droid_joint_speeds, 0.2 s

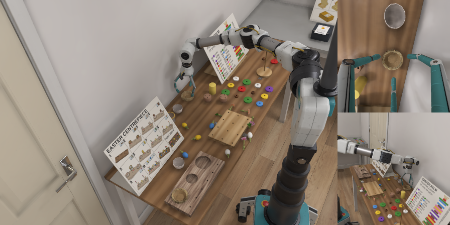R joints 77 55 -95 51 -87 68 -142, 622 -505 60, 6 -2 -100, 74 -67 6, 92, tips 0 -52 199, 45 26 200, -45 26 200. Torso joints 400. Base. Camera 242 959 1388, 24 -67 -70, -97 -24 -10

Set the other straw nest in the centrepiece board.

[-0.12, -0.07, 0.01, -0.12, 0.03, -0.11, -0.05, 0.47, 0.000, 0.000, 0.000, 0.000, 0.000, 0.000, 0.000, 0.000, 0.000, 0.000, 0.000, 0.000, 0.00]
